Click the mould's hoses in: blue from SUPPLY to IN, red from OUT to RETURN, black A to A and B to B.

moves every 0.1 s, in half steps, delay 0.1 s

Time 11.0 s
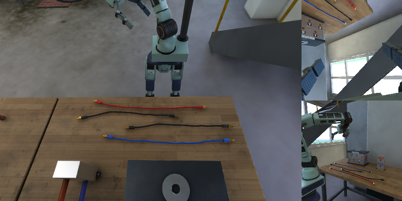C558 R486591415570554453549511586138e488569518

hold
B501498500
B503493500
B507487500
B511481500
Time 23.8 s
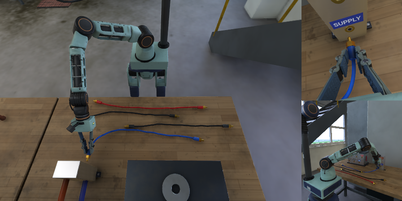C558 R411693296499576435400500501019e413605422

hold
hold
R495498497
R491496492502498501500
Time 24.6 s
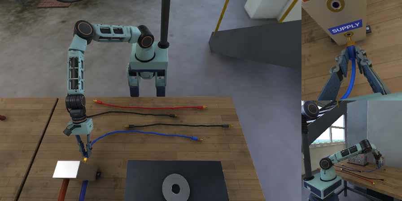C558 R409693293501577436400500500019e412609420

R500498481
R500498478497500501500
R500498474
R499494468494500501500
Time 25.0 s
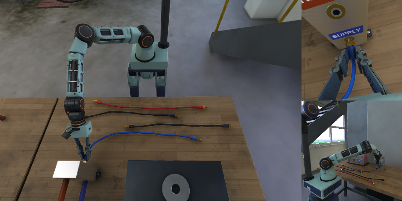C558 R409693289501577436400500500019e412612417

R498494463492498502500
R499492461490498501500e496526488
R500492460490502501500e503514485
R502492468490508501500
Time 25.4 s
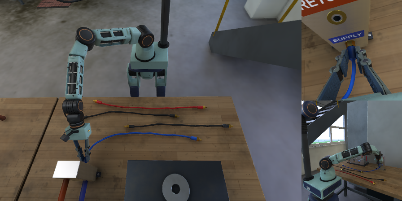C558 R409693287501577436400500499019e412614415

R501494477492504502500
R498496489496500499500
R499498497497498501500
R499500504500500500500
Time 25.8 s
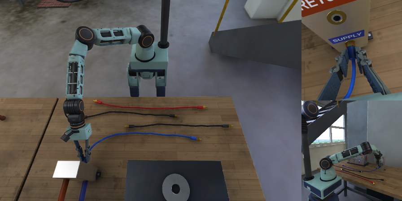C558 R409693287500577436400500500019e413613415

R501500506502500501500
hold
hold
R501500503500500500517
R500500500
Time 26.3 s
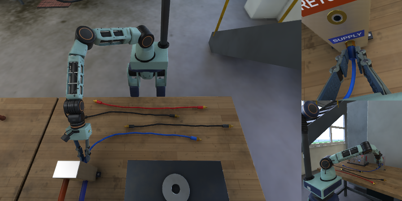C558 R409693287500577436400500500019e413612415

hold
R500498500
R500488507
R502474516
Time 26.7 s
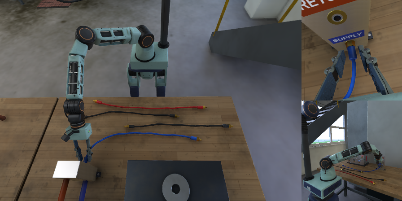C558 R409692287500577436400500500036e413612416

R515454529
R533438541500496500500
R556434546500486500500e499454549
R576442545500478500500e494470546
